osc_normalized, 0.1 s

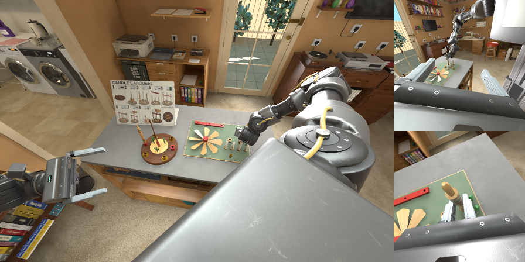R 346 -608 103, 37 -60 -71, -85 -52 -1, 18. L 427 54 369, -37 -93 -7, -88 37 -29, 110. Base. Head -39 50. Camera 110 -49 758, 50 -41 -76, -64 -77 0

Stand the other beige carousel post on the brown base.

[0.000, 0.000, 0.000, 0.000, 0.000, 0.000, 0.85, 0.000, 0.000, 0.000, 0.000, 0.000, 0.000, -1.00, 0.000, 0.000, 0.000, 0.000, 0.000]
